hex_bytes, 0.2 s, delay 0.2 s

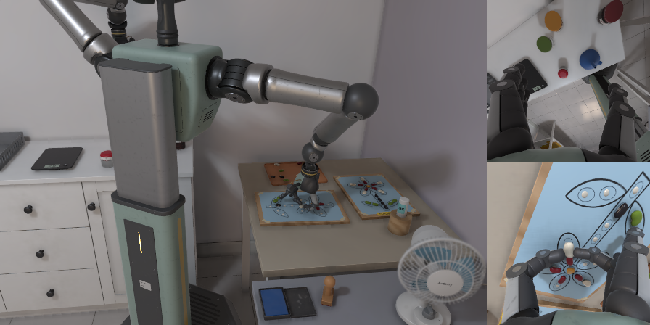R 232 808 1276, -6 100 8, -64 -10 76, 11, tips 0 -14 128, 23 91 139, 0 14 131, -23 83 143. L -508 412 1701, 0 100 0, 91 0 -42, 126, tips 0 76 145, 23 -74 147, 0 -74 147, -23 -74 147. Base. Camera 839, 1 44 90, 100 -1 0

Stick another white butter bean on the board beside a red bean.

8017FE85A7FE7F47FFFFF800800800800800800800800800800800800800800800800800800000800800800800800800800800800800800800800800800
